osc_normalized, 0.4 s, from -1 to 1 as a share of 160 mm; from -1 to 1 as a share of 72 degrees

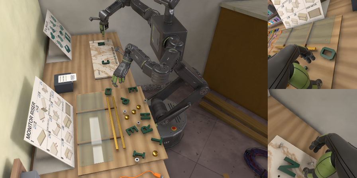R 437 -401 109, -1 0 -100, 0 -100 0, 50, tips 15 14 124, 24 79 125, 6 79 125, -10 40 66, -22 39 59. L 407 257 89, 1 -1 -100, -76 -65 0, 53, tips 15 -13 124, 23 -81 125, 7 -81 125, -10 -40 66, -21 -39 60. Base. Camera 562 1364 984, -17 -74 -65, -98 21 1

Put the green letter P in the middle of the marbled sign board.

[0.000, 0.002, 0.001, 0.000, 0.000, 0.000, -0.03, 0.000, 0.000, 0.000, 0.000, 0.000, 0.000, 0.000, 0.000, 0.000, 0.000, 0.000, 0.000, 0.000, 0.000, 0.000, -0.077, 0.527, -0.018, -0.006, -0.001, 0.140, -0.11, 0.000, 0.000, 0.000, 0.000, 0.000, 0.000, 0.000, 0.000, 0.000, 0.000, 0.000, 0.000, 0.000, 0.000, 0.000, 0.000, 0.000, 0.000]
